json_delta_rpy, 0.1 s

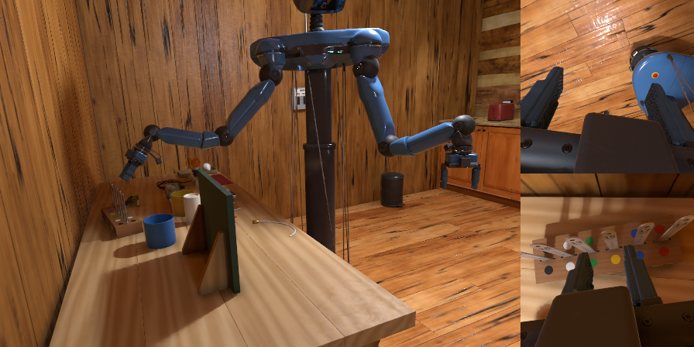R 448 -814 1047, 45 -45 -77, -71 -70 0, 37. L 390 519 982, 0 0 -100, 0 -100 0, 94. Base. Camera 1724 26 1352, -96 -19 -22, -18 98 -6

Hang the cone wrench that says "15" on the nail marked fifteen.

{"right": {"position": {"x": -0.4, "y": -0.3, "z": -0.3}}}
